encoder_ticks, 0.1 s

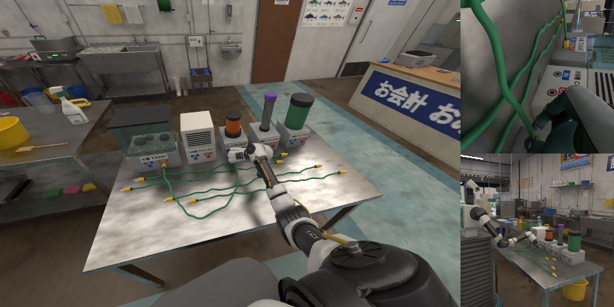R joints 26 21 80 58 -60 -107, 630 -302 45, 74 -13 -66, 17 98 0, 0, tips 17 38 124, 18 56 126, 7 44 64, -10 42 57, -22 41 52. Torso joints 354. Base. Head -24 42. Camera 82 -38 659, 66 -30 -69, -41 -91 1
2345,2287,2953,2710,1371,829,0,17,38,124,18,56,126,7,44,64,-10,42,57,-22,41,52,354,0,0,2048,1774,2526

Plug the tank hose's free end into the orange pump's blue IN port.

2332,2291,2982,2701,1371,851,11,15,27,125,16,67,125,7,45,72,-10,41,64,-21,40,57,354,0,0,2048,1776,2526
